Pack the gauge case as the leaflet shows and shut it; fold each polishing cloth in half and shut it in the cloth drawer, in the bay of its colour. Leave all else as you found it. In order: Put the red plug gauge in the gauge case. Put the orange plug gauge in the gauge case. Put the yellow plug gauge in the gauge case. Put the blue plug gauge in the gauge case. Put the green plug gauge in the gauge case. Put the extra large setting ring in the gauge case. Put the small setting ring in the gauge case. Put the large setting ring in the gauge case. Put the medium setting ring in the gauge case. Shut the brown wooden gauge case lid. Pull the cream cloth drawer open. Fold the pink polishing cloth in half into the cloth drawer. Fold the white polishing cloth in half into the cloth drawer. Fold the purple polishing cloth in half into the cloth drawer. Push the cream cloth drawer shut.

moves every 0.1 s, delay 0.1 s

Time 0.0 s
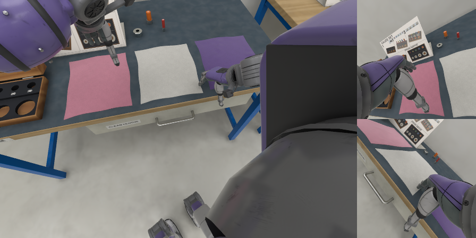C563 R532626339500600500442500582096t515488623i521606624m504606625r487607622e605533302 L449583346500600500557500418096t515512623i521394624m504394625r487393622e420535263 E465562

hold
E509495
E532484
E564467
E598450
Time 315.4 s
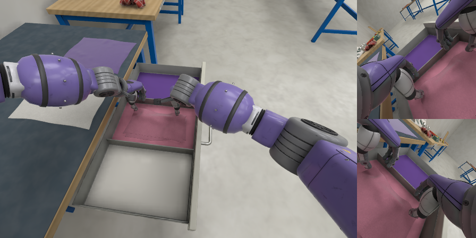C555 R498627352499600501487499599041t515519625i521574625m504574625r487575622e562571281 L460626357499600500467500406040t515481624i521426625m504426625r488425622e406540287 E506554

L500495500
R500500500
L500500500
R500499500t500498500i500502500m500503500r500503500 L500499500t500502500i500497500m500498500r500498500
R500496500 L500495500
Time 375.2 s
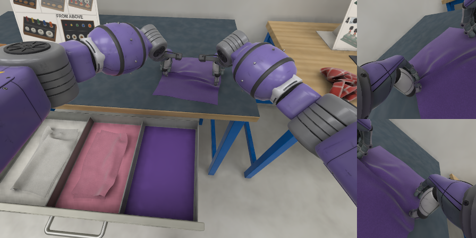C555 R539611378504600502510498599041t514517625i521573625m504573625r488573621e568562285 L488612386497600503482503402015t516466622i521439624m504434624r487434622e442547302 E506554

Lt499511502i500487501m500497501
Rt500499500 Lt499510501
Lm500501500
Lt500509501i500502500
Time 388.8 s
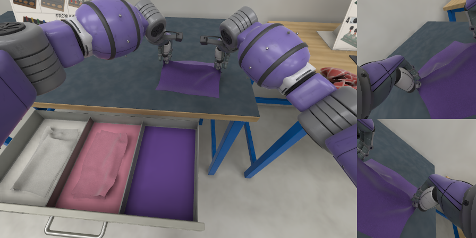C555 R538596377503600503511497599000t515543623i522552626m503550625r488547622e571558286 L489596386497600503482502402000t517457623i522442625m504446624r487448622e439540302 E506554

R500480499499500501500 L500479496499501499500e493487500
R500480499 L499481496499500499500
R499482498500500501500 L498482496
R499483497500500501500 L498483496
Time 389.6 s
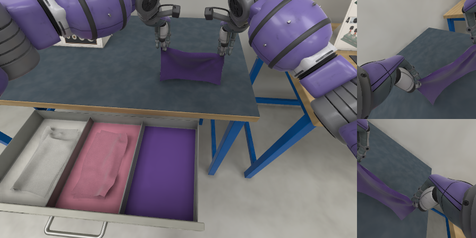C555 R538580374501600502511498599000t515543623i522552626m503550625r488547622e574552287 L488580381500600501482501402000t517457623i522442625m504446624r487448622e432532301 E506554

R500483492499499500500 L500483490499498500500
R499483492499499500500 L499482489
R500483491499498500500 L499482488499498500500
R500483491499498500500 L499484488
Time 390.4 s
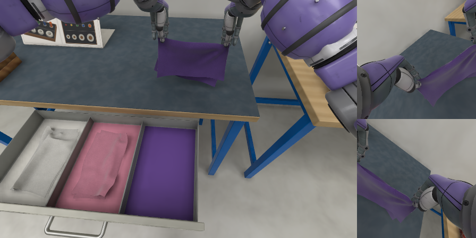C555 R538569369500600500508500600000t515543623i522552626m503550625r488547622e577548287 L487569374500600500485500401000t517457623i522442625m504446624r487448622e427526300 E506554

hold
hold
hold
hold
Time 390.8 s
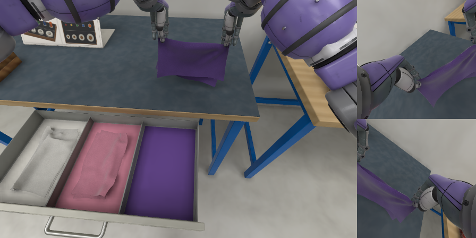C555 R538569369500600500508500600000t515543623i522552626m503550625r488547622e577548287 L487569374500600500485500401000t517457623i522442625m504446624r487448622e427526300 E506554

hold
hold
hold
hold
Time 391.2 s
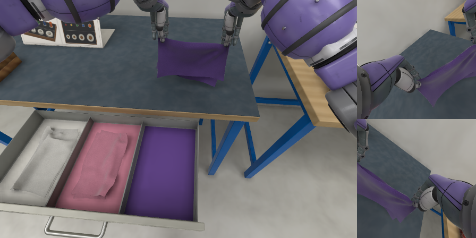C555 R538569369500600500508500600000t515543623i522552626m503550625r488547622e577548287 L487569374500600500485500401000t517457623i522442625m504446624r487448622e427526300 E506554

hold
hold
hold
hold
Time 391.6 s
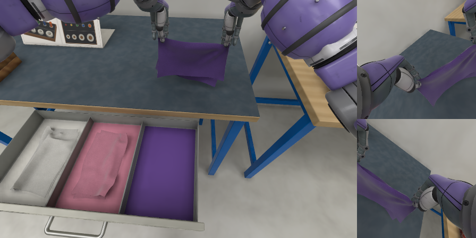C555 R538569369500600500508500600000t515543623i522552626m503550625r488547622e577548287 L487569374500600500485500401000t517457623i522442625m504446624r487448622e427526300 E506554

hold
B500501499
B498503496
B496506492
B493509487
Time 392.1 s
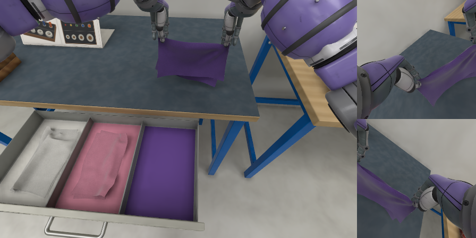C555 R538569369500600500508500600000t515543623i522552626m503550625r488547622e577548287 L487569374500600500485500401000t517457623i522442625m504446624r487448622e427526300 E506554

B491513482
B489517477
B487520473
R499500500 B485522469
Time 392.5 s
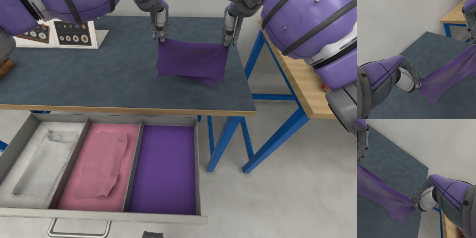C555 R538569369500600500508500600000t515543623i522552626m503550625r488547622e577548287 L487569374500600500485500401000t517457623i522442625m504446624r487448622e427526300 E506554

B483525464
B482528461
B480531458
B479533455
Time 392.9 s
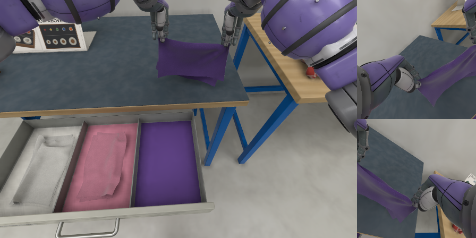C555 R538569369500600500508500600000t515543623i522552626m503550625r488547622e577548287 L487569374500600500485500401000t517457622i522442625m504446624r487448622e427526300 E506554

B478535452
B476537449
B476537448
B475540446
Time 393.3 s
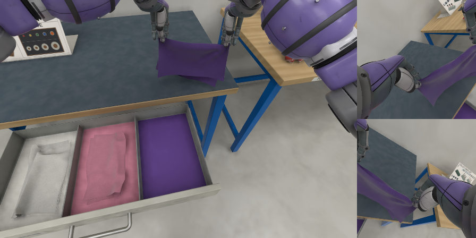C555 R538569369500600500508500600000t515543623i522552626m503550625r488547622e577548287 L487569374500600500485500401000t517457622i522442625m504446623r487448622e427526300 E506554

B475540446
B475540445
B475540445
B474541444
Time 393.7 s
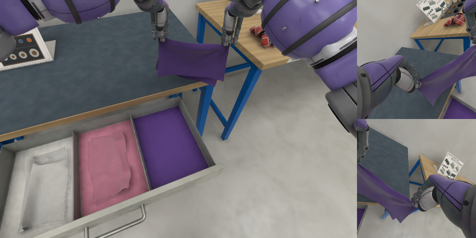C555 R538569369500600500508500600000t515543623i522553626m503550625r488547622e577548287 L487569374500600500485500401000t517457622i522442625m504446623r487448622e427526300 E506554

B474541444
B475539446
B476538448
B477536450
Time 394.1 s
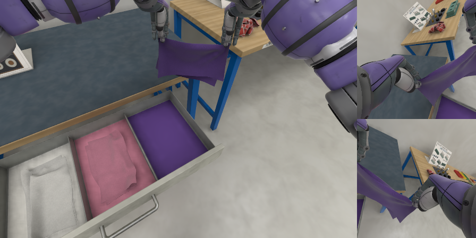C555 R538569369500600500508500600000t515543623i522553626m503550625r488547622e577548288 L488569374500600500485500401000t518456622i522442625m504446623r487448622e428526300 E506554

B478534453
B479533455
B479532457
B481528461
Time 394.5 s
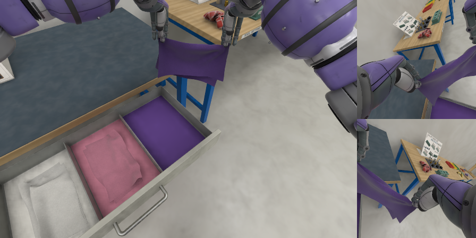C555 R538569369500600500508500600000t516543623i522553626m503550625r488547622e577548287 L487569374500600500485500401000t518456622i522442625m504446623r487448622e427526300 E506554

B483525464
B485523468
B487520472
B489517477
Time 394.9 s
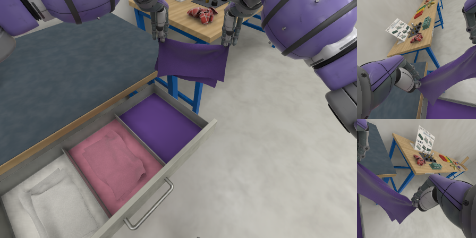C555 R538569369500600500508500600000t516543623i522553626m503550625r488547622e577548287 L487569374500600500485500401000t518456622i522442625m504446623r487448622e427526300 E506554

B490514480
B493510485
B495507490
B498504495
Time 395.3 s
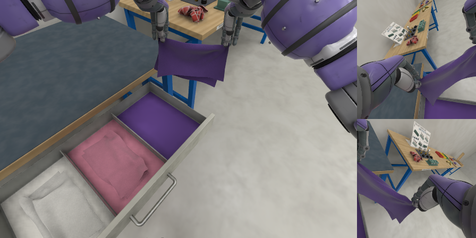C555 R538569369500600500508500600000t516543623i522553626m503550625r488547622e577548288 L488569374500600500485500401000t518456622i522442625m504446623r487448622e427526300 E506554

hold
hold
hold
hold
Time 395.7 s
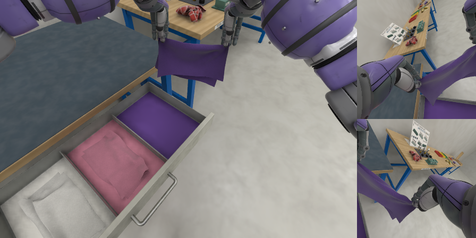C555 R538569369500600500508500600000t516543623i522553626m503550625r488547622e577548287 L488569374500600500485500401000t518456622i522442625m504446623r487448622e427526300 E506554

hold
hold
hold
hold
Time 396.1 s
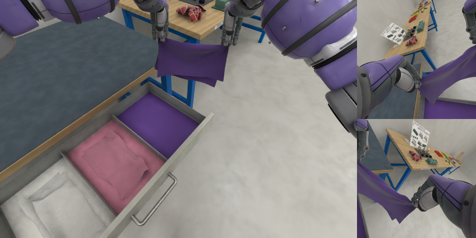C555 R538569369500600500508500600000t516543623i522553626m503550625r488547622e577548287 L488569374500600500485500401000t518456622i522442625m504446623r487448622e427526300 E506554

hold
hold
hold
hold
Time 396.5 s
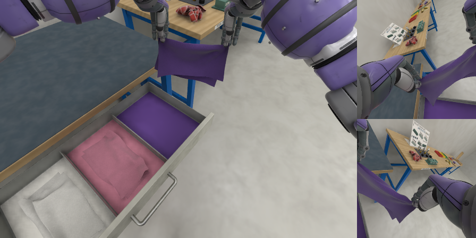C555 R538569369500600500508500600000t516543623i522553626m503550625r488547622e577548287 L487569374500600500485500401000t518456622i522442625m504446623r487448622e427526300 E506554

hold
hold
hold
hold
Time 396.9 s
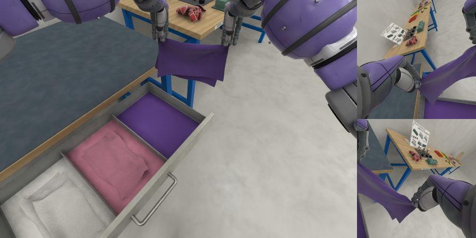C555 R538569369500600500508500600000t516543623i522553626m503550625r488547622e577548287 L487569374500600500485500401000t518456622i522442625m504446623r487448622e427526300 E506554

R499500498500501500500 L499500500500501500500
R496501495500502500500 L497501499500502500500
R492502491500504500500 L493502498500503500500
R489503488500505500500 L490503497500505500500
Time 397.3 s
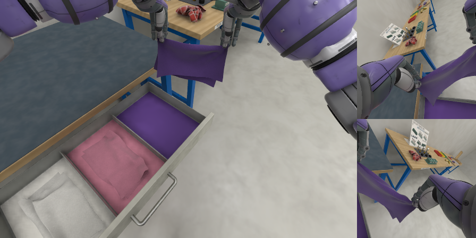C555 R537570368500600500510500599000t516543623i522553626m503550625r488547622e577549287 L487569374500600500483500401000t518456622i522442625m504446623r487448622e426526300 E506554

R485503485500507500500 L488503496500507500500
R483504482500508500500 L487503496500508500500
R481504479500509500500 L486504495501508500500
R480505477500510500500 L484505494501509500500
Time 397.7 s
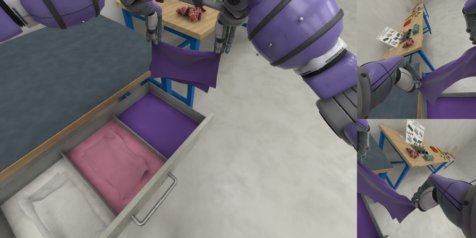C555 R530571361500600501521499598000t516543623i522553626m503550625r488547622e576552287 L481571372500600500473500404000t518456622i522442625m504447623r487448622e421528297 E506554

R478505476500510499500 L483505493500510499500
R477505475500510499500 L482506493500510499500
R477505476500510500500 L483506492500509500500
R477506477500509500500e487500504 L484507492500509500500
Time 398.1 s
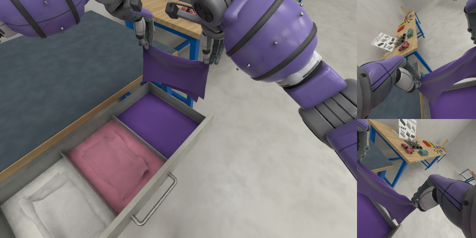C555 R521573350500600502535498594000t516543623i522553626m503550625r488547622e570556287 L474573369501600501459501409000t518456622i522442625m504447623r487448622e413530293 E506554

R477506478500508500500e491492506 L485507492500508500500
R479506479500508499500e492489506 L486507491500507499500
R480508479500507499500e492486506 L486508489500507499500
R480510479500506500500e494481507 L486510488501507500500
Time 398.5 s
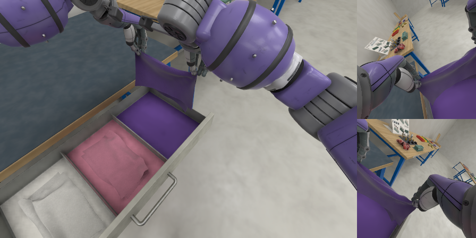C555 R512576341501600502547497588000t516543623i522553626m503550625r488547622e566554289 L468576365501600501449502414000t518456622i522442625m504447623r487448622e406532289 E506554

R479512478500506500500e493477508 L485512487501506500500
R478513478500506500500e488477509 L484513485500506499500
R478513477500506500500e484480508 L484513485500506499500
R479514477500506499500e481484506 L484516485501506499500
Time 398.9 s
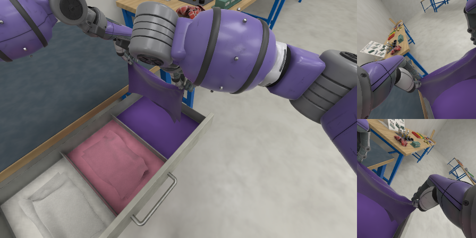C555 R503581331502600503554496584000t516543623i522553626m503550625r488547622e562545292 L461581359502600503441503419000t518456622i522442625m504447623r487448622e399534282 E506554

R481514479500505499500e480488504 L485515486501505499500
R483515481500504500500e481492503 L486516487500504499500
R485515484500503500500e484494502 L488517488
R488514488e486496501 L492516490500501500500
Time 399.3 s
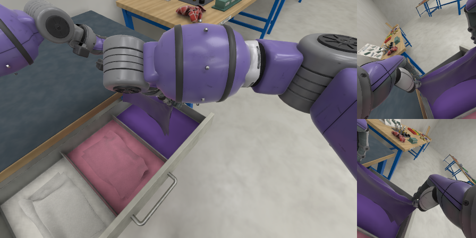C555 R495588322503600504560495580000t516543623i522553626m503550625r488547622e554540294 L455588354503600504436505424000t518456622i522442625m504447623r487448622e393537276 E506554

R492514491e490494501 L494515492500501500500
R494514493e493493501 L495514494
R495514495e493492501 L496514495
R496514496e494493501 L497513497499500501500
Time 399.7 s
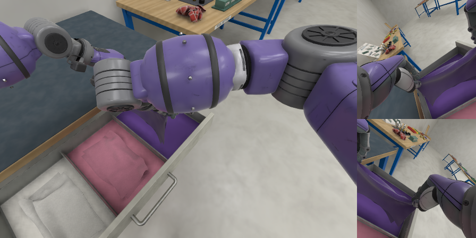C555 R491594318503600504561495579000t516543623i522553626m503550625r488547622e549538295 L452595350504600504435505424000t518456622i522442625m504447623r487448622e391538272 E506554

R498514498499500501500e496500500 L498514497
R499514499e499504500 L498515498499500501500
R500515500498500501500 L499515499499500501500
R500516501498500502500 L501516500498500502500
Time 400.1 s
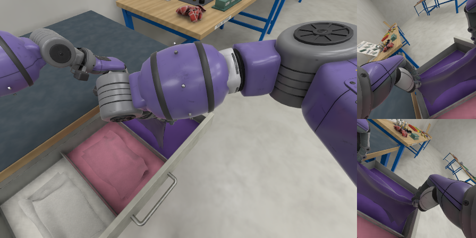C555 R490600317502600503561497579000t516543623i522553626m503550625r488547622e547537295 L451601349502600502435503424000t518456622i522442625m504447623r487448622e391540271 E506554

R502516502498500502500 L502515502
R503517502 L502516502499500501500
R503516502 L501516502499500501500e505502505
R503516502 L502516503
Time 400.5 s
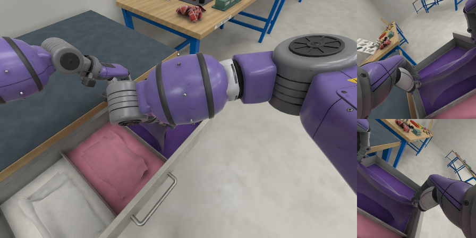C555 R491607318500600500561500579000t516543623i522553626m503550625r488547622e548541294 L452607350500600500435500424000t518456622i522442625m504447623r487448622e392542273 E506554

R503516503 L503515504
R503515504 L504516504
R504515505499500501500 L504515505
R506515506 L505515506
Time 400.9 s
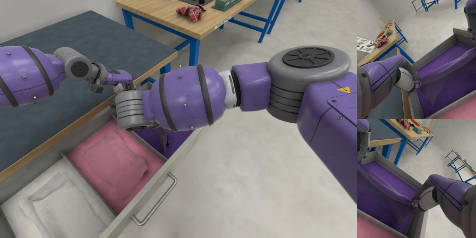C555 R492614319500600500561500579000t516543623i522553626m503550625r488547622e548545294 L453614351500600500435500424000t518456622i522442625m504447623r487448622e395545276 E506554

R507514507 L507514508499500501500
R507514508499500501500 L508515509
R507515510 L508514510499500501500
R508515510499500501500 L507513510499500501500
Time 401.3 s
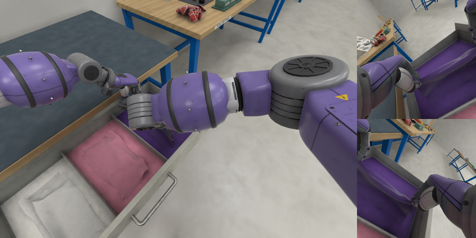C555 R495621323499600498561502579000t516543623i522553626m503550625r488547622e551548293 L456621355499600498435498424000t518456622i522442625m504447623r487448622e400548280 E506554

R508515509498500502500 L507513509499500502500
R508514509498500502500 L508514509498500502500
R508514510498500502500 L508515509
R507514510 L507515509499500501500
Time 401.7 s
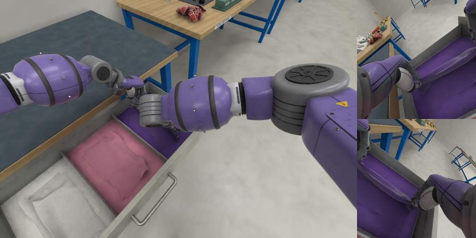C555 R498627327497600496561506579000t516543623i522553627m503550625r488547622e553551292 L459627359497600495435494424000t518456622i522442625m504447623r487448622e406552284 E506554

R507513509499500501500 L507514509499500502500
R507513509498500501500 L507513509498500502500
R507513508498500502500 L507512508498500502500
R507512508498500502500 L507511508499500502500
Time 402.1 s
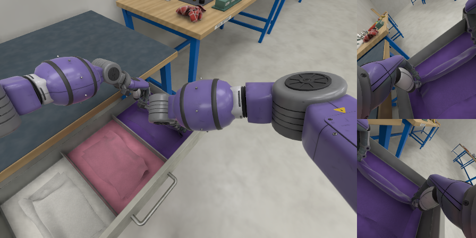C555 R501633331495600493561509579000t516543623i522553627m503550625r488547622e554554291 L462633363495600493435491425000t518456622i522442625m504447623r487448622e414555288 E506554

R507511508 L507511508499500502500
R506509508499500501500 L506511508498500502500
R506509508498501502500 L506510508
R506508507 L506507507499500501500
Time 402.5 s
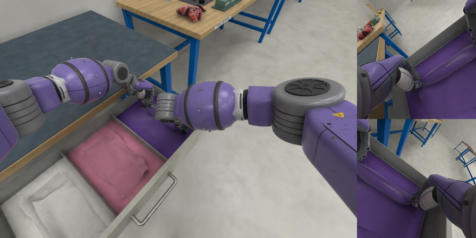C555 R504638334493599490560512579000t516544623i522553627m503550625r488547622e555556290 L465638366492599490435487425000t518456622i522442625m504447623r487448622e423558291 E506554

R504505504 L504504504
hold
hold
hold
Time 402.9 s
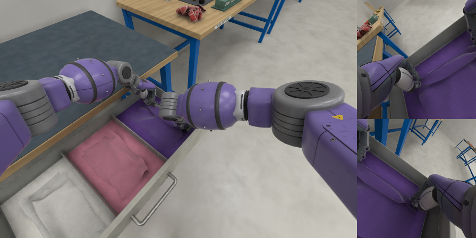C555 R505639336492599489561514578000t516544623i522553627m503550625r488547622e556557290 L466639367491599489435486425000t518456622i522442625m504447623r487448622e427560293 E506554

R500497499500499500500 L499497499
R499493498 L499493499
R498488498501499499500 L497488497501499499500e486490499
R497484497502499499500e501489504 L496484495502499498500
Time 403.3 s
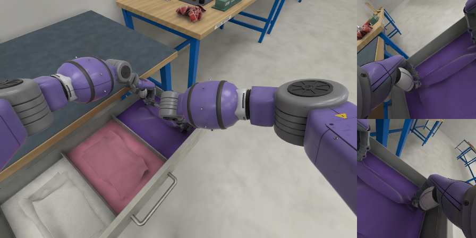C555 R505637335492599489560513579000t516544623i522553627m503550625r488547622e556556290 L466637367491599490435487425000t518456622i522442625m504447623r487448622e426559293 E506554

R496479496502499498500 L495480494502499498500
R496477495502499498500 L495477494502498498500
R496477495502498498500 L494477493502498498500
R496477495502498498500 L493477492502498498500
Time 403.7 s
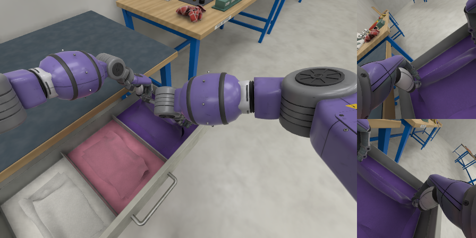C555 R504629333495600493559509581000t516543623i522553627m503550625r488547622e557552291 L464629365494600493437491423000t518456622i522442625m504447623r487448622e417554291 E506554

R495478494502498498500 L493478491502498498500
R494477493502498499500e500485504 L492476490502498498500
R492474491502497498500 L490473487502497498500
R491473490502497498500 L488473485502497498500
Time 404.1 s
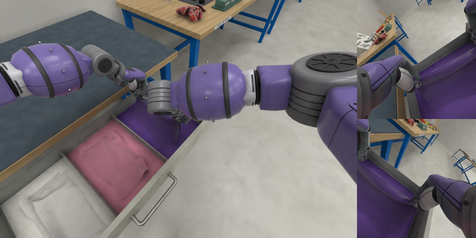C555 R502618331497600496556505583000t516543623i522553627m503550625r488547622e558546293 L461618361497600497439496421000t518456622i522442625m504447623r487448622e407549286 E506554

R490472489502496498500 L486472483502497498500
R491474488502496498500 L486473483502496499500
R491478489502496499500 L488477484502496499500
R491482490502496499500e495487502 L488481485501497498500e483487484
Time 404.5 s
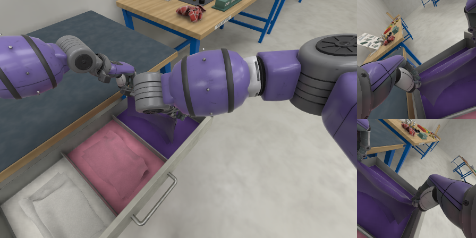C555 R498607326500600500551500586000t516543623i522553627m503550625r488547622e557540294 L455606354499600501444500417000t518456622i522442625m504447623r487448622e397543278 E506554

R492484492501497499500 L489484486501497499500
R493485492501497499500 L490485486501497499500
R493486492501497499500 L491487486501497499500
R493487492501497499500 L490488488501497499500
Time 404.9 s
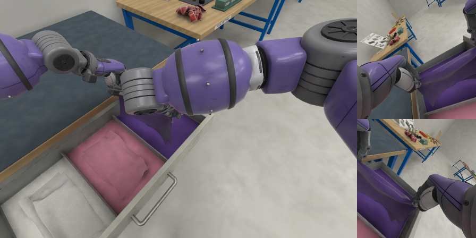C555 R495600322501600502547497588000t516543623i522553626m503550625r488547622e556536295 L451600347501600503448503415000t518456622i522442625m504447623r487448622e390539271 E506554

R493488492501497499500 L490489488501497499500
R494490493501497499500 L491490489500497499500
R493492494501497500500 L492492489500497500500
R494494495 L493495491500498500500
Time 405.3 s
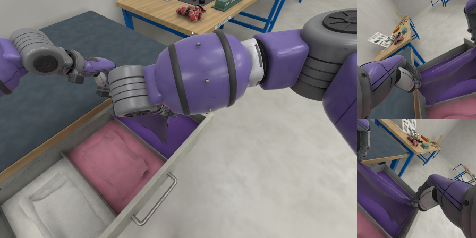C555 R492595319502600504543496590000t516543623i522553626m503550625r488547622e554533295 L447595342502600504452505412000t518456622i522442625m504447623r487448622e385536264 E506554

R496496496500499500500 L496498494500499500500
L499499498
hold
hold
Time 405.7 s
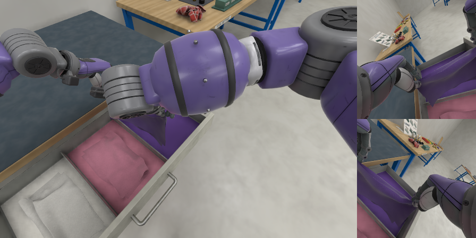C555 R490594318502600504541495591000t516543623i522553626m503550625r488547622e553533295 L445594340502600505453505412000t518456622i522442625m504447623r487448622e384536261 E506554

hold
hold
hold
hold
